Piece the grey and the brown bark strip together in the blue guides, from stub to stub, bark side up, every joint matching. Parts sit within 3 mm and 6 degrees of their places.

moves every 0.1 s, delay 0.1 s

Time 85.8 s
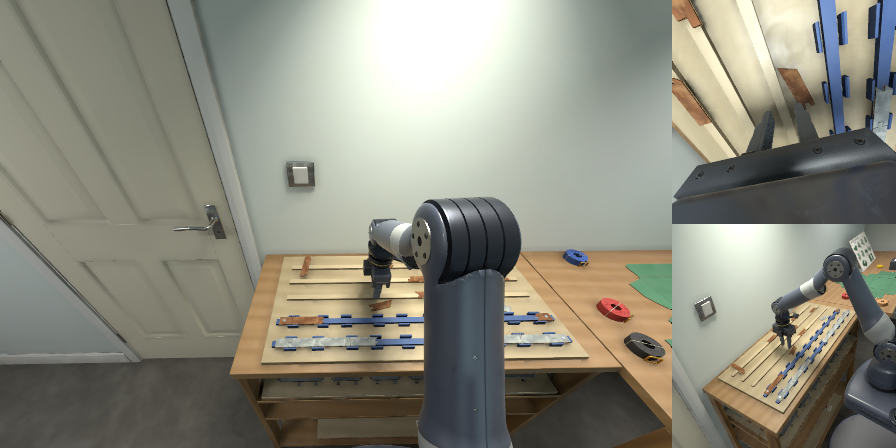C536 R533651379500600499501499400030e538544311

R520499557
R515499544
R511500532
R507499520
R504499511
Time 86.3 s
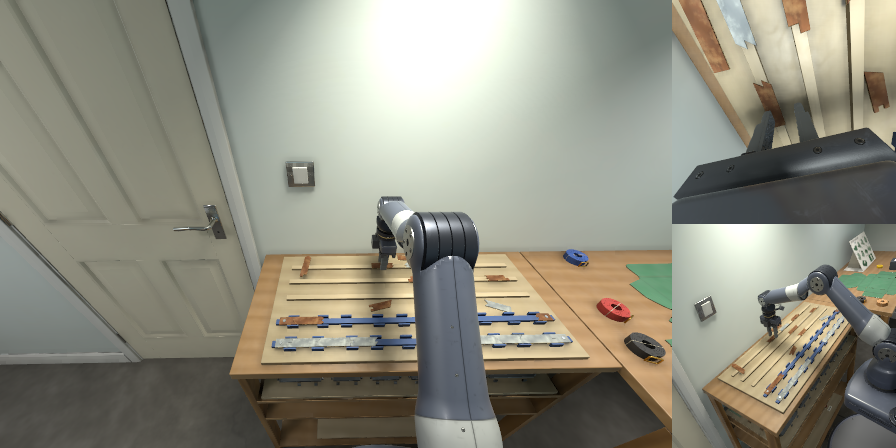C536 R542651405500600499501499400030e542561328

hold
R501499500
hold
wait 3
R499499499
hold
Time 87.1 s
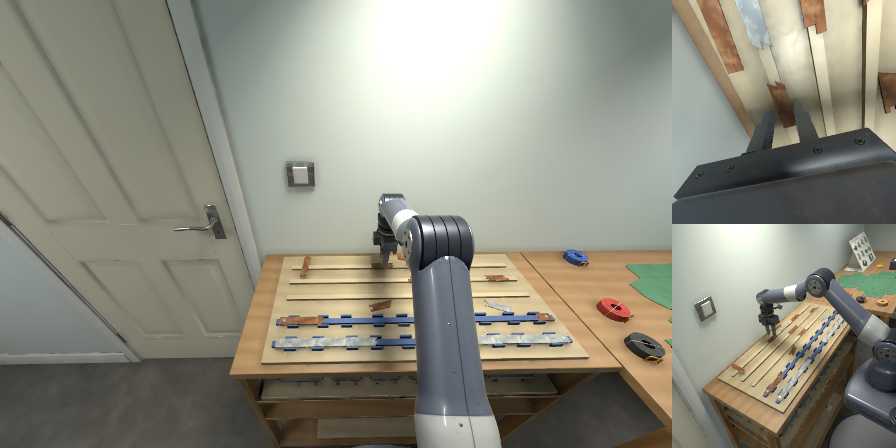C536 R543651408500600500501500400030e543563330

hold
hold
R500503499500499500500
R500507499
R500511499
R500511499
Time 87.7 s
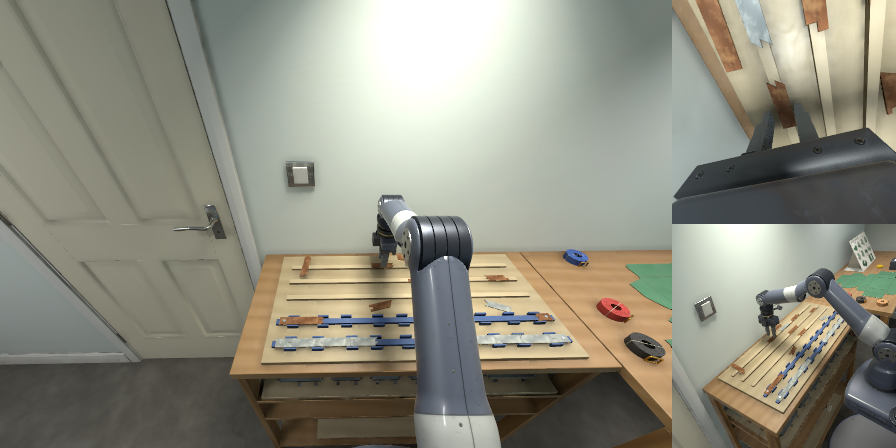C536 R543653408501600500502500400030e543564330

R500510499
R501507500
R501504499
R501501499
hold
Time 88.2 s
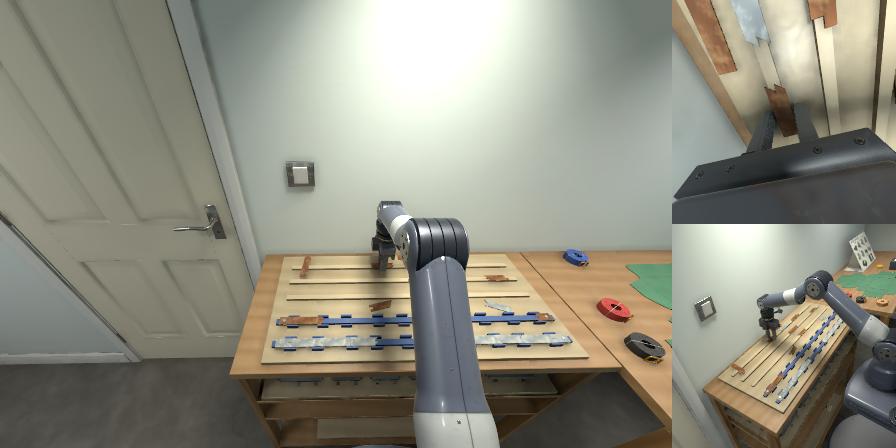C536 R543658409501600500502500400030e543565332

R500499499500500500485
R500500499
hold
hold
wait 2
R501495499500500500504
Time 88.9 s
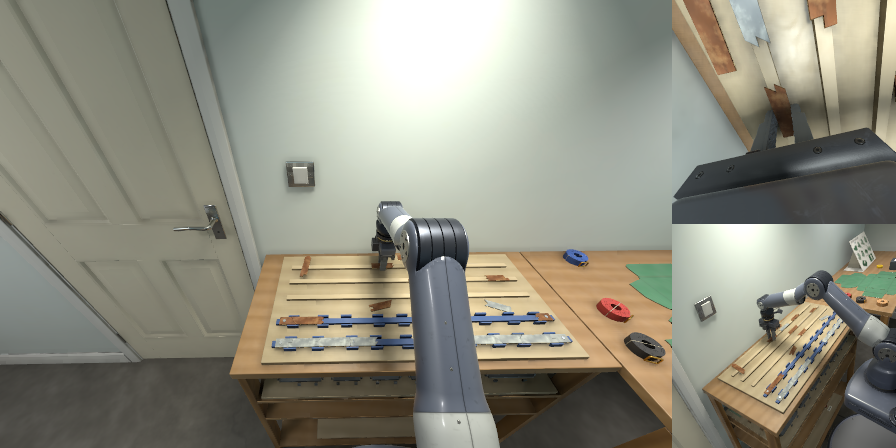C536 R543658409501600500502500400022e543566332

R501491499
R503487498
R506486496
R516488491
R526491485
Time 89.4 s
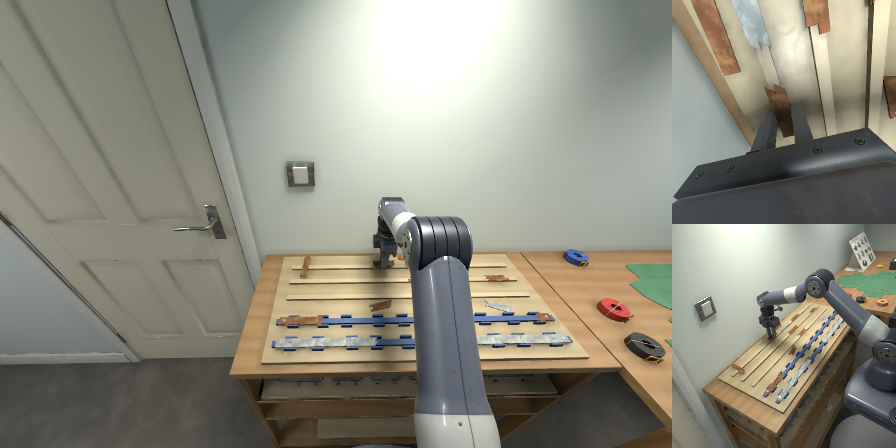C536 R544653408501600500502500400022e543563330

R539495478
R549498473
R554499471
R555499470
R556499469500501500500
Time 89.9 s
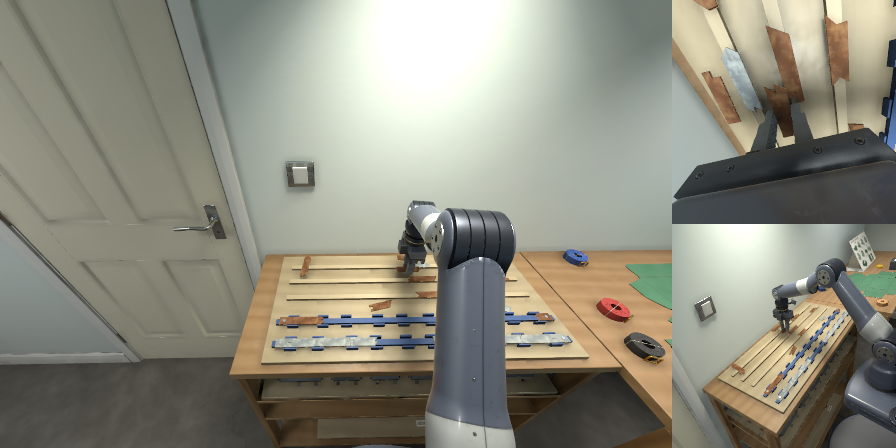C536 R565651396500600500502500400022e553555322

R557500468
R557499469
R556499469
R556499469500500499500
R555500469
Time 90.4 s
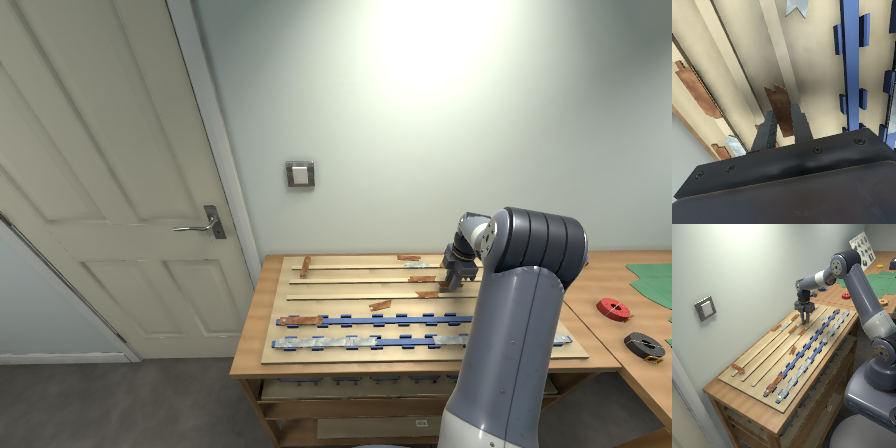C536 R593651382500600500501500400022e567550314

R556500469
R555500469
R553502470
R549504472
R538505479
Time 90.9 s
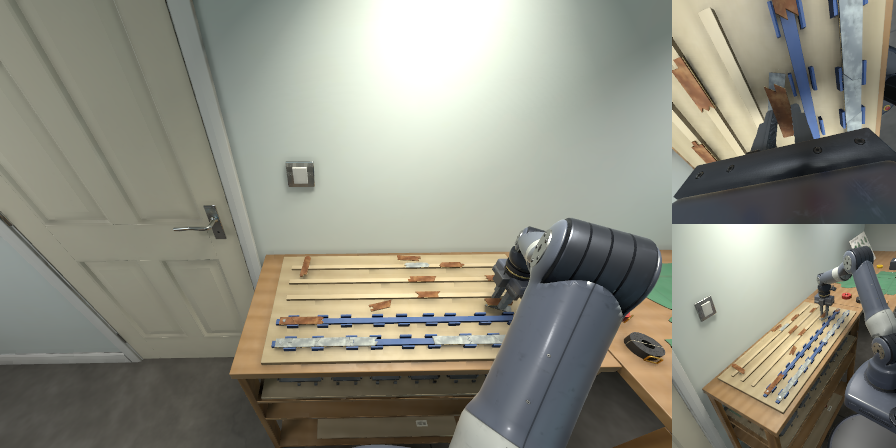C536 R625652364500600500501500400022e581551306

R529505484
R518504490
R509502494
hold
hold
